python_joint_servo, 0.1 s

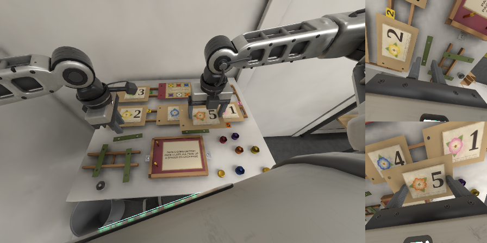R joints 98 52 -105 126 -91 80 -93, 347 -179 861, 0 0 -100, -23 -97 0, 97. L joints 90 38 -95 114 88 -85 -21, 384 116 862, 0 0 -100, -99 13 0, 26. Torso joints 343. Base. Head -17 55. Camera 109 -21 1205, 55 -17 -82, -29 -96 0
right.servo_j([1.713, 0.908, -1.834, 2.204, -1.595, 1.401, -1.622])
right.gripper.move(0.097)
left.servo_j([1.563, 0.667, -1.653, 1.997, 1.529, -1.492, -0.367])
left.gripper.move(0.026)
torso.move(0.343)
base.move(0.000, 0.000, 0.000)
head.move(-0.297, 0.960)

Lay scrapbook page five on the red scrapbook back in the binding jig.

right.servo_j([1.733, 0.789, -1.840, 2.310, -1.593, 1.385, -1.391])
right.gripper.move(0.086)
left.servo_j([1.571, 0.668, -1.647, 1.998, 1.539, -1.499, -0.367])
torso.move(0.339)
